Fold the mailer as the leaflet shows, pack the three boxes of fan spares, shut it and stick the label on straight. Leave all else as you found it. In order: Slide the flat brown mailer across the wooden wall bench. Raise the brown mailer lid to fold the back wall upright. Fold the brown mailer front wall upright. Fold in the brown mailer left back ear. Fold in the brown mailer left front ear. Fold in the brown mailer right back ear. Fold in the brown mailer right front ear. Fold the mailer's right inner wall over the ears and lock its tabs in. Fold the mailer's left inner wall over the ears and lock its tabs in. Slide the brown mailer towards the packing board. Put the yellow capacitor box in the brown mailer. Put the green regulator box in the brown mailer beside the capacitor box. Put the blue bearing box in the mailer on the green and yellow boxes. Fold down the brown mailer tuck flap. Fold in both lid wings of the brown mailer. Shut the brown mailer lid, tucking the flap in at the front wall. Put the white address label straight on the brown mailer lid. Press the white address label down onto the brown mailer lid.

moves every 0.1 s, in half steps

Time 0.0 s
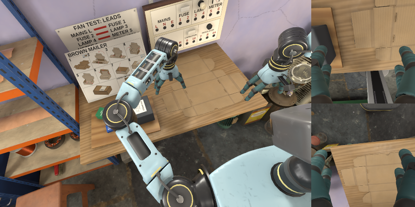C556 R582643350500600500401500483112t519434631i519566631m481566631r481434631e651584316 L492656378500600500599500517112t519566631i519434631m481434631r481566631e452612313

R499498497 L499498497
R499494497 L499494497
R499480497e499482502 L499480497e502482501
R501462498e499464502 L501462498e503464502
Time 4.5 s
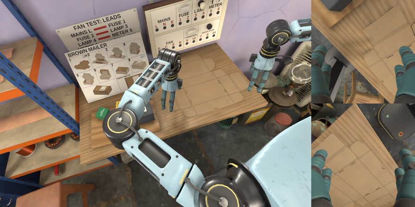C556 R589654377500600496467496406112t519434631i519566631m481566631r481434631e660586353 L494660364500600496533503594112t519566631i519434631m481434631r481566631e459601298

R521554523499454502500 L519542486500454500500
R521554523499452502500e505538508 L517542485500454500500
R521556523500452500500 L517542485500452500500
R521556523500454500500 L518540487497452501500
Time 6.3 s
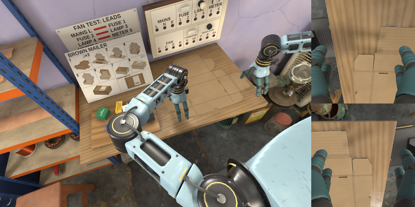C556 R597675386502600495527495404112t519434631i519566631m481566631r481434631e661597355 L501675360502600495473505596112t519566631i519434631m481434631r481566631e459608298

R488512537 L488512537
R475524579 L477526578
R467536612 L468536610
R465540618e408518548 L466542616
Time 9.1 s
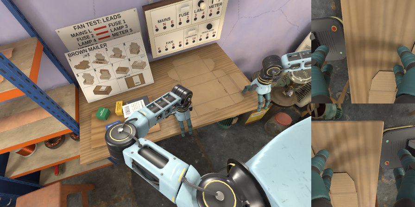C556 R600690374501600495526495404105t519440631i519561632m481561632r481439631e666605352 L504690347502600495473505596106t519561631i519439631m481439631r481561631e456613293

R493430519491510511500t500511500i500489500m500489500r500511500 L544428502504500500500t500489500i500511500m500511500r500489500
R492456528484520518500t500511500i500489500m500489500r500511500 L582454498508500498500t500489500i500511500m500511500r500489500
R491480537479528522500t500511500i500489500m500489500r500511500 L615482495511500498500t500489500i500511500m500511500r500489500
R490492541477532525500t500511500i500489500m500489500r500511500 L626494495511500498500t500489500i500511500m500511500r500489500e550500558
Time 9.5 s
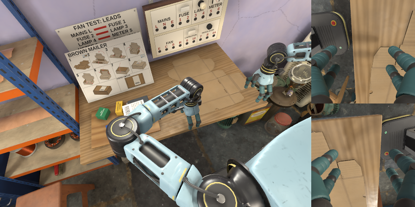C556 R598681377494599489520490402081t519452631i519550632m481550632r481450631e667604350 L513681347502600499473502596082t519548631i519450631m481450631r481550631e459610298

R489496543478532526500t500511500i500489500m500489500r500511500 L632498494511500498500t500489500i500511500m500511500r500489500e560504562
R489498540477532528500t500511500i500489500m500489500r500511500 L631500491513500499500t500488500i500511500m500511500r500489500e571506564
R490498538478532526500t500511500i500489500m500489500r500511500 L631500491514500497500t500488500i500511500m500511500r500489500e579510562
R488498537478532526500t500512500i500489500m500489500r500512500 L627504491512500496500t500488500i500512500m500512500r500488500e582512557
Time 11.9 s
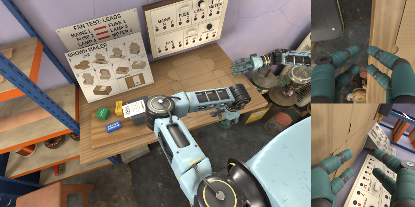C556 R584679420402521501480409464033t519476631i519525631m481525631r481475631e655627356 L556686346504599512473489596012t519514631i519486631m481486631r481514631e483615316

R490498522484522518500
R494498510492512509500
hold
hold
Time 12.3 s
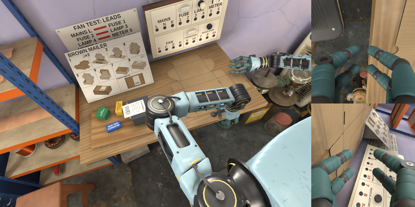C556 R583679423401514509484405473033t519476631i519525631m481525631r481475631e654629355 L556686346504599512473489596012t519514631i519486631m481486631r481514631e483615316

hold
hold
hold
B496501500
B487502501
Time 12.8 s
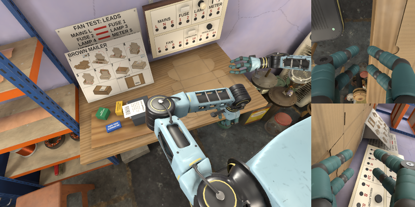C556 R583679422401514509484405473033t519476631i519525631m481525631r481475631e654629355 L556687345504599512473490596012t519514631i519486631m481486631r481514631e483615315

B479503501
B480503501
hold
hold
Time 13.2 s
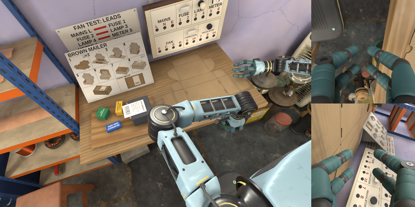C556 R584678414401514509484405472033t519476631i519525631m481525631r481475631e656629348 L558686337504599513473488596012t519514631i519486631m481486631r481514631e485615308

hold
hold
hold
hold
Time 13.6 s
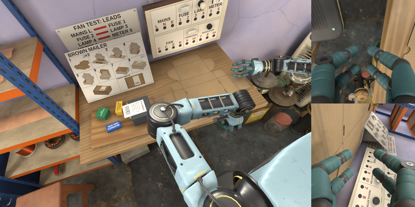C556 R584679416401514509484405473033t519476631i519525631m481525631r481475631e656629348 L557686339504599512473489596012t519514631i519486631m481486631r481514631e484615308

hold
hold
hold
hold
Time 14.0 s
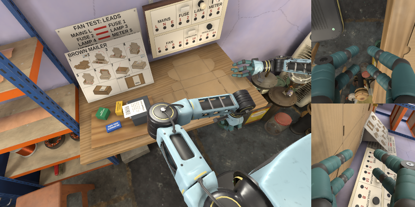C556 R584679416401514509484405473033t519476631i519525631m481525631r481475631e656629348 L557686339504599512473489596012t519514631i519486631m481486631r481514631e484615308

R500496496
hold
hold
L499508497
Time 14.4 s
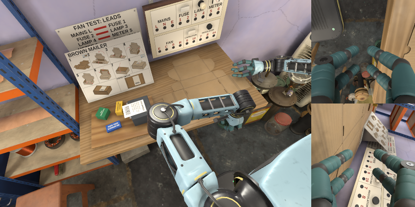C556 R584679416401514509484405473033t519476631i519525631m481525631r481475631e656629348 L557686339504599512473489596012t519514631i519486631m481486631r481514631e484615308

L502524497
L503534495504500500500
L504538493511500502500
L503538492520500506500
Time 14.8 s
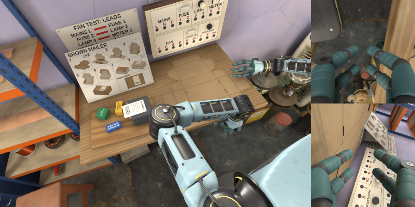C556 R584679416401514509484405473033t519476631i519525631m481525631r481475631e656629348 L558692339503599516473486595012t519514631i519486631m481486631r481514631e485617309

L503534492528500508500
R484498492 L500524493526500507500
R460498484 L499512494518500505500
R439498477
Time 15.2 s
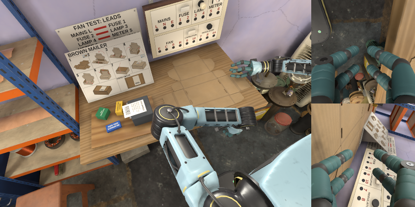C556 R580679415401514509484405473033t519476631i519525631m481525631r481475631e656629348 L558696338499596529474472592012t519514631i519486631m481486631r481514631e487619309

R428498475 L499500497
R426498474
R426500474
R443500478
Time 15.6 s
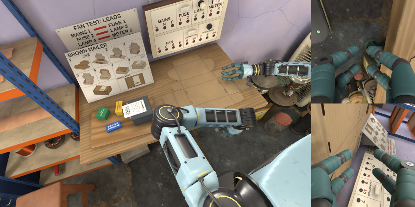C556 R567679411401514509484405472033t519476631i519525631m481525631r481475631e654630349 L558696338499596530474471592012t519514631i519486631m481486631r481514631e487619309

R466498486
hold
hold
hold
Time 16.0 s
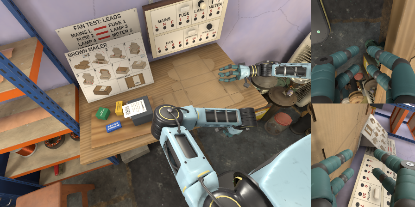C556 R565679410401514509484405473033t519476631i519525631m481525631r481475631e654631349 L558696338499596529474471592012t519514631i519486631m481486631r481514631e488619309

R509496494508490491500t500493500i500507500m500507500r500493500 L493472496t500506500i500493500m500493500r500506500
R515494491516480482500t500481500i500519500m500519500r500481500 L484444495t500518500i500482500m500482500r500518500
R522494488522472476500t500470500i500530500m500530500r500470500 L478424493t500529500i500470500m500470500r500529500
R523494486524468473500t500467500i500536500m500536500r500464500 L475424494t500536500i500463500m500463500r500537500
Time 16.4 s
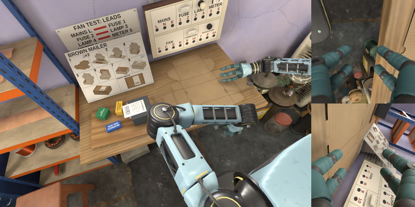C556 R568678408403523500478410462074t519454632i519544632m481544632r481456632e654628350 L556687338499595530474471592052t519535632i519467632m481467632r481533632e484615308

R523494486523466472500 L469432499497500501500t500536499i500462499m500462499r500538499
R523494486523466472500t500486499 L461444509496500500500t500524499
R523494486523468472500t500493499 L449462517491500499500t500513499e457468478
R523494486524468473500t500493499 L438476527488500500500e457476475
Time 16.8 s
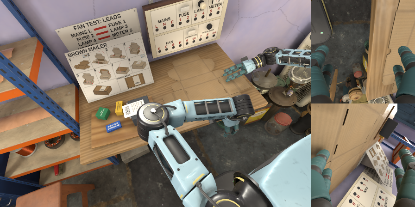C556 R572678406410540486474421445112t518437632i519566631m481566631r481434631e653622352 L549678339500596526474474593112t519565631i519436631m481436631r481564631e478609305

R523494486524468473500t500494498 L431486534488500500500
R523494486523466472500e489464510 L429492537487500499500
R521492485523466472500 L426496538487498499500r500501500
R520492484523466472500t500501500 L426496538487498499500
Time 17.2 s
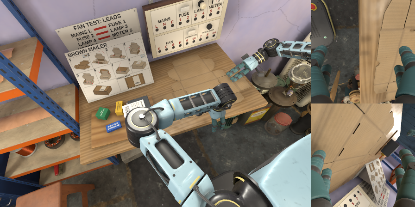C556 R576678404421557476474434429112t518432630i519566631m481566631r481434631e652616354 L536677346501598518473483595112t519566631i519435631m481435631r481566631e471607300

R520492484524468473500t500502501 L426496538487500501500
R521492482524468473500 L426496538487500501500
R522494483523468472500 L426496538488500500500
R522494483523468472500 L426496538488498500500
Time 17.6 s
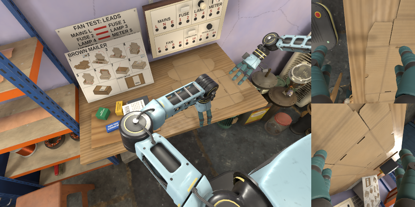C556 R581677401437572472480449416112t518434631i519566631m481566631r481434631e652611355 L524676353501599510473490596112t519566631i519435631m481435631r481566631e467607297

R520494484524466470500 L424498537488498500500
R520492484524466473500 L424498537488498500500
R520492484524466473500 L426498538487500499500
R521494482523468472500 L426496538487500499500
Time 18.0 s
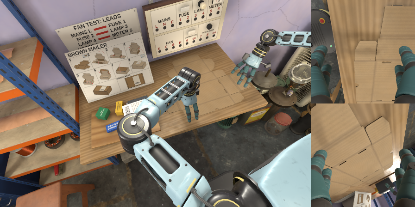C556 R584677399453584472489463408112t518434631i519566631m481566631r481434631e652606355 L512676359501600503473498596112t519566631i519435631m481435631r481566631e466608296

R521494482523468472500 L428496539488500500500
R521496482523468472500 L430496536490500501500
R521494482523468472500 L452496524492500502500
R521494482523468472500 L475498510
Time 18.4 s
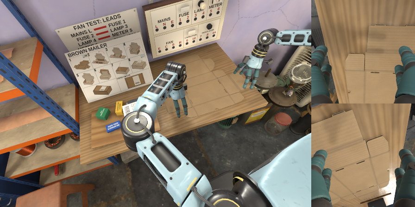C556 R589676397473594478502477403112t518434631i519566631m481566631r481434631e653601354 L500676365502600495473505596112t519566631i519435631m481435631r481566631e468609298

R521494482524468473500e496472500
R524496482524468473500e497470498
R522496481524468473500
R521496482522470474500
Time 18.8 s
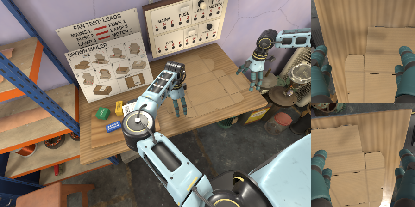C556 R594676394495599491521492403112t518434631i519566631m481566631r481434631e653596353 L499676366501600495473506596112t519566631i519435631m481435631r481566631e469608299

R513496487515478481500e497496501
hold
R502498497
hold
hold
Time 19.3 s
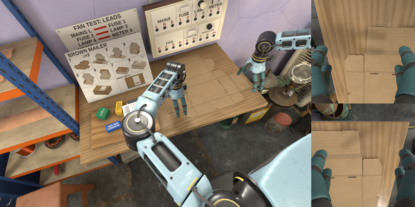C556 R595676393502600495528495404112t518434631i519566631m481566631r481434631e653596353 L499676366501600495473505596112t519566631i519435631m481435631r481566631e469608299

R489520536 L487520535503500499500
R478540571 L475542569
R471558593 L468560591
R472562589 L470564588503498502500
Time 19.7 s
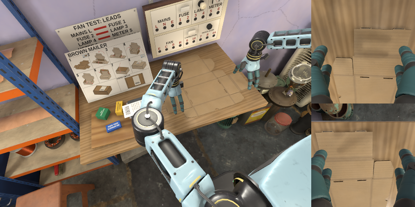C556 R592681403502600494528494404112t518434631i519566631m481566631r481434631e644599357 L496682375502600495473506596112t519566631i519434631m481434631r481566631e477613304

R480558561 L481558559
R490550531 L491550530
R496538510 L496540507
R498528499 L497530501
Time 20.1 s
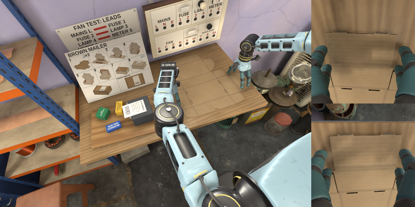C556 R590691411502600494528494404112t518434631i519566631m481566631r481434631e635606360 L494691383502600496472505596112t519566631i519434631m481434631r481566631e490619310

R498516499
hold
hold
L500502496
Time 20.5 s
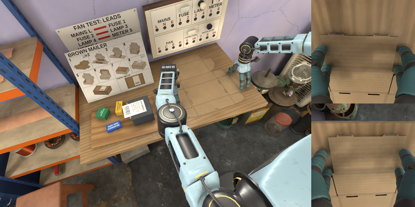C556 R590693411501600495528495404112t518434631i519566631m481566631r481434631e635607360 L493693384501600497472503596112t518566631i519434631m481434631r481566631e492620311

L500502496
hold
R500500496t501501500 L500502493t500501499
R507500478 L508500477
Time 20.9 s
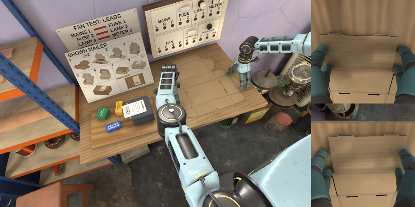C556 R590693411501600496528495404112t518434631i519566631m481566631r481434631e635607360 L493693384501600497472503596112t519566631i519434631m481434631r481566631e491620310

R512498455 L514498456498500499500
R518498435t500501500 L519498436497502498500r500499501
R520498425 L520498425
R522498421r500502501 L522498421t500499501r500497502
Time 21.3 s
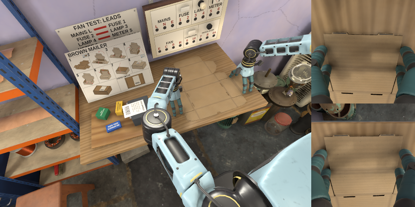C556 R592693403501600496527496404112t519434631i519566631m481566631r481433630e643604358 L496693375501600497472503596112t519567630i519434631m481434631r481568630e478618305

R521500423 L522498421
R521500423r500502501e552502478 L521498423t500498501
R521500423e547500478 L521500423r500496501
R521498423e546500477 L521500423
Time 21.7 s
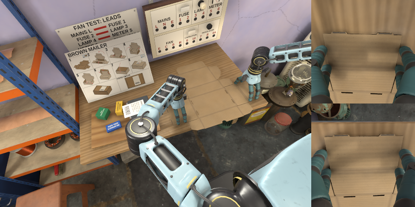C556 R595693391501600496527496404112t519434631i519566631m481566631r481433631e653603354 L499693364501600497473503596112t519566631i519434631m481434631r481567631e468616297

R521498423r500503501e543502478 L521500423e466490468
R520500425e545512474 L521500423
R519500429e539518475 L520500427
R513500449 L513500449496500500500
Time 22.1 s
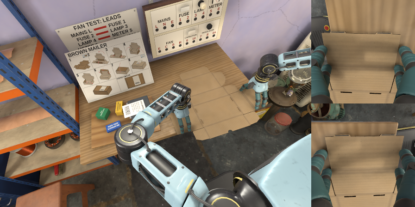C556 R599693377501600496527496404112t519434631i519566631m481566631r481434631e661604349 L504693350501600497473503596112t519566631i519434631m481434631r481565631e462614291

L507500474
hold
Lr500499500
L499500497t500501500
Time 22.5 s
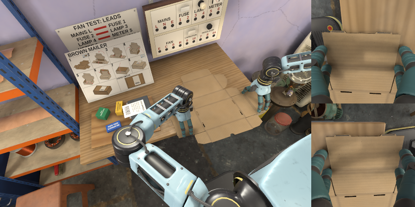C556 R600693374501600495527495404112t519434631i519566631m481566631r481434631e663605348 L505693347501600496473505596112t519566631i519434631m481434631r481565631e461614290

R501492498t500506500i500494500m500494500r500506500 L499494497t500494500i500506500m500506500r500494500
R498460503499502502500t500513500i500488500m500488500r500512500 L499462502t500488500i500512500m500513500r500488500
R496426510498504503500 L507432504i500512500r500488500
R495428516492512509500t500512500i500489500m500489500r500511500 L534430498504500498500t500489500i500512500m500512500r500489500
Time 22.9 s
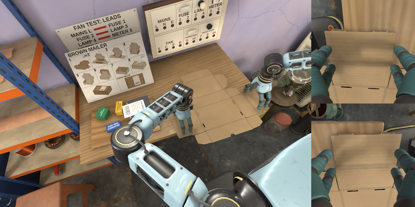C556 R600687374500600495527495404095t519445631i519557632m481557632r481444632e665604347 L505687347501600495473505596096t519556631i519444631m481444631r481556631e461612290

R495454523485520516500t500512500i500489500m500489500r500510500 L567452488506500499500t500489500i500511500m500511500r500489500
R492480531479528522500t500512500i500489500m500489500r500511500 L595478482508500498500t500489500i500512500m500512500r500489500
R490492534477532525500t500512500i500489500m500489500r500511500 L607492481508500498500t500489500i500512500m500512500r500489500
R490498534476532527500t500512500i500489500m500489500r500510500 L616498479511500498500t500489500i500511500m500512500r500489500
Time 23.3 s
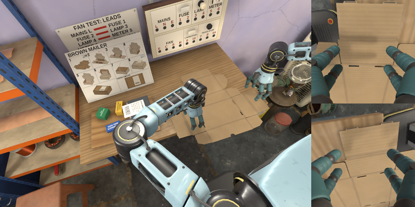C556 R598681379488598485513486402070t519459631i519545631m481545631r481455632e666604346 L519681345502600500472501596071t519543631i519456631m481457631r481544631e464610294

R490498534477532528500t500512500i500489500m500489500r500511500 L617498477511500498500t500489500i500512500m500512500r500489500
R491498532477532528500t500512500i500489500m500489500r500511500 L618498476511500498500t500489500i500512500m500512500r500489500
R490498531478532526500t500507500i500488500m500488500r500511500 L615498476509500496500t500488500i500512500m500512500r500488500e558500547
R490498531478532526500t500505500i500488500m500488500r500512500e490514508 L615498476509502496500t500488500i500512500m500512500r500488500
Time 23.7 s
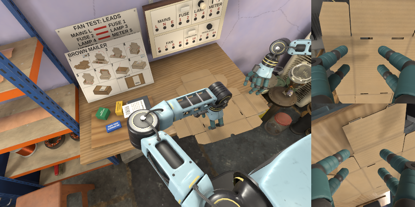C556 R597681384470592476500475403047t519471631i519535632m481535632r481465632e665606347 L537681342502600505472495596048t519532631i519468631m481468631r481534631e473611302

R490498531478532526500t500507498i500490498m500490498r500510498e491510506 L611502478509502496500t500487500i500512500m500513500r500487500
R491496532477532528500t500522492i500471489m500471489r500530489 L593522481509500496500t500488500i500513500m500513500r500487500
R492500531477532528500t500505499i500491498m500491498r500509498 L569540485t500494500i500506500m500506500r500489500
R490498531478532526500t500496502i500503501m500503501r500497501 L540536490504500498500t500496500i500506500m500506500r500494500
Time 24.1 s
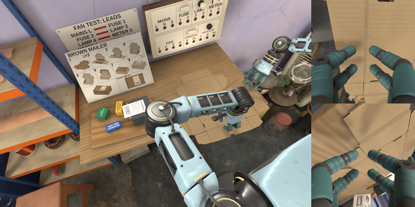C556 R594681391448580470486458410008t519487627i519512627m481512627r481488627e664609348 L557685339503599511472490596017t519516632i519482631m481483631r481518632e484612309

R488498530478534526500 Lt500493498i500510497m500510497r500490497
R488498530478532526500t500493502 Lt500482492i500526488m500526488r500476488
R491500530478532526500 Lt500500499i500501500m500501500r500499500
R491500530478532526500 Lt500505502m500494502
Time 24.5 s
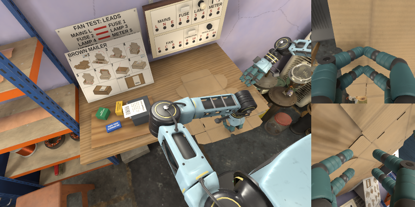C556 R592680397431567472477443421031t519476631i519523631m481523631r481477631e662613349 L559687339504599512473490596000t519507628i519494628m481495628r481507628e486613309

R491500530477534528500 Lt500507503
R489498529477534528500
R489498529477534528500
R489498529478532526500
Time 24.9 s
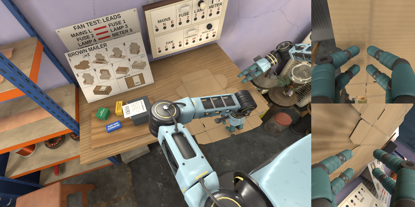C556 R590680402416550479473428435032t519476631i519524631m481524631r481476631e660618349 L559687339504599512473490596011t519514631i519486631m481487631r481513631e486613309

R489500529478532526500
R489500529477532525500
R489500529476532527500 L499500497
R487500527477532528500
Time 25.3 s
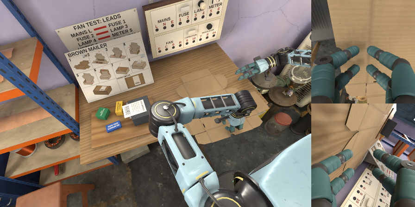C556 R588680408407534490475416452032t519476631i519524631m481524631r481476631e658623349 L559687339504599512473490596011t519514631i519486631m481486631r481513631e486613309

R490500527478534526500
R488500526478534526500
R488498526478532526500
R492498516484522518500
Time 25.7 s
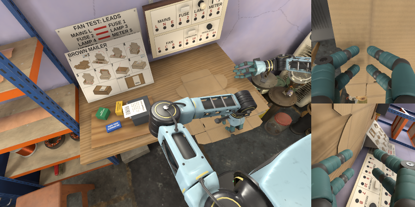C556 R586680414402518505481407468032t519476631i519524631m481524631r481476631e657628348 L559687339504599512473490596011t519514631i519486631m481486631r481513631e486614309

hold
hold
hold
hold
